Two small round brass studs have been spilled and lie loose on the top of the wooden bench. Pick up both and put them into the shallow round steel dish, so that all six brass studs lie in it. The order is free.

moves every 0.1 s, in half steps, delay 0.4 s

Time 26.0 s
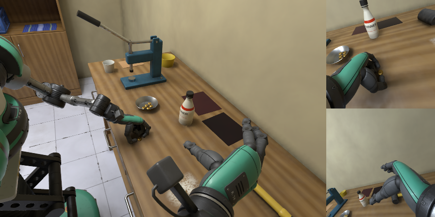C538 R529565315497533594592464516096t515488623i521606624m504606625r487607622l472604602e447615250 L484650387526592469423500436014t517474606i517433608m507456574r491460566l478461559e386632433

Li500505500
Lt499497501i500504501
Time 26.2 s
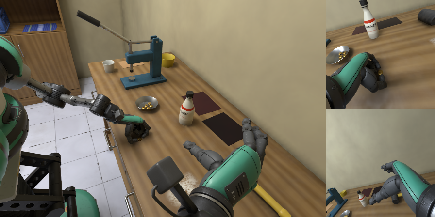C538 R529565315497533595592464516096t515488623i521606624m504606625r487607622l472604602e447615250 L484650387526592470423500436011t518472606i517435608m507456574r491460566l478461559e386632433

Lt499500500i499500500
Lt499498499i500502499m500500499r500500499
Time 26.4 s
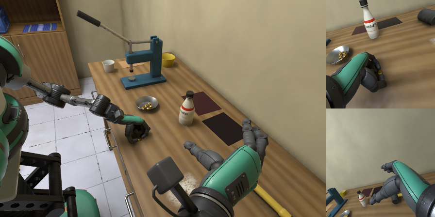C538 R529566315497533595592464515096t515488623i521606624m504606625r487607622l472604602e447615250 L484650387526592469423500436008t518470606i518438607m507456574r491460566l478461559e386632433

Lt500496498i501504498m500500497r500500497l501499497
hold
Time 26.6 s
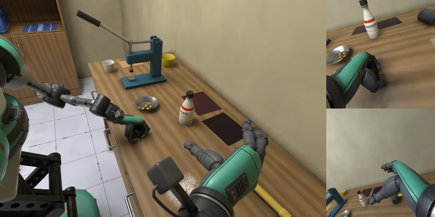C538 R529566315497533595592464515096t515488623i521606624m504606625r487607622l472604602e447615250 L484650387526592469423500436006t518469606i518440608m507456574r491460566l478461559e386632433

Li501505498m500500497r500500497
L500500502m500500497r500500497l500500498
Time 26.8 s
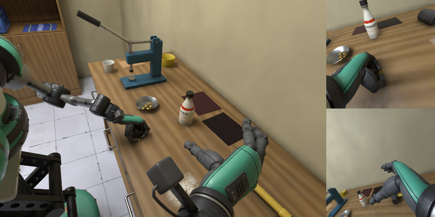C538 R529566315497533595592464515096t515488623i521606624m504606625r487607622l472604602e447615250 L484650387526592469423500436006t518469606i518440608m507456574r491460566l478461559e386632433

L500490502
L500472506500498502500m500500497r499500497l500500498
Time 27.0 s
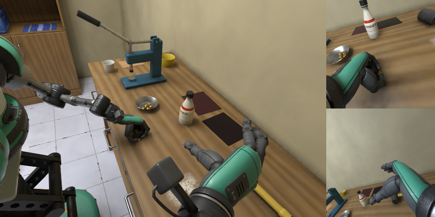C538 R529565315497533595592464516096t515488623i521606624m504606625r487607622l472604602e447615250 L484650387526592470423500436005t518469606i518440608m507456572r491460564l479461557e386632433

L498456514500496504500t499498498i500504498m500500497r499500497l500499498
L499446530500490508500t499499499i500503499m500500497r500499498
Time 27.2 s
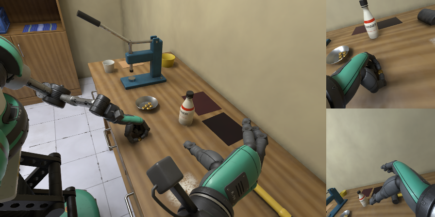C538 R529565315497533595592464516096t515488623i521606624m504606625r487607622l472604602e447615250 L484650387526592470423500436005t519468606i518440608m507456571r491460562l479460556e386632433

L500446550502486512500m500500499r500498500
L499462572503482516500m500500501r500499501l500500501
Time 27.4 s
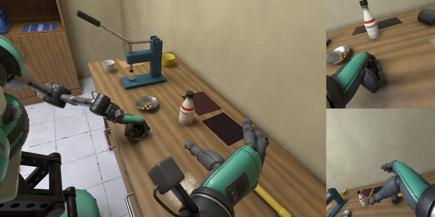C538 R529566315497533594592464516096t515488623i521606624m504606625r487607622l472604602e447615250 L484648387525592470423500436005t518468607i518440608m507456569r491460561l479460555e386632433

L497478590503480518500i501504498e511474528
L498488600503480520500
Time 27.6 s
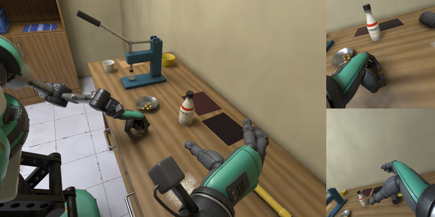C538 R529566315497533594592464516096t515488623i521606624m504606625r487607622l472604602e447615250 L484643389524592470424499435005t518468607i518440608m507456567r490460559l478460553e388631434

L498492602503480520500
L498494602503478520500
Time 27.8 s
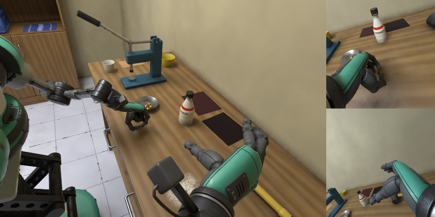C538 R529565315497533595592464516096t515488623i521606624m504606625r487607622l472604602e447615250 L484638395522594472428496430005t518468607i518440608m507456566r490459559l478459553e391630434

L498496600505478518500
L497496594505480516500
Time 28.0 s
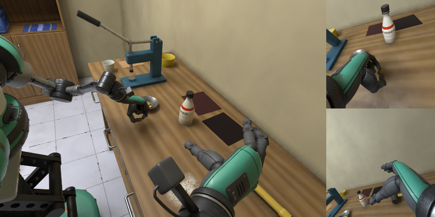C538 R529566315497533595592464516096t515488623i521606624m504606625r487607622l472604602e447615250 L483636405517595474434492425005t518468607i518440608m507456567r490459560l478459554e392627437

L497498586505482516500
L497504572502486512500
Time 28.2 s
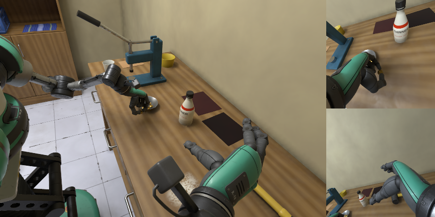C538 R529566316497533594592464516096t515488623i521606624m504606625r487607622l472604602e447615250 L483636416512596476441487420005t518468607i518440608m507456567r490459560l478459554e393625440

L498510556502492508500
L499514536
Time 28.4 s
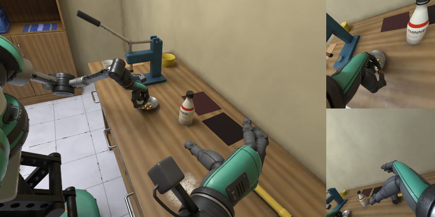C538 R529566315497533595592464515096t515488623i521606624m504606625r487607622l472604602e447615250 L482635427508597478448485416005t518468607i518440608m507456567r490459560l478459554e393622442

L499516520
hold
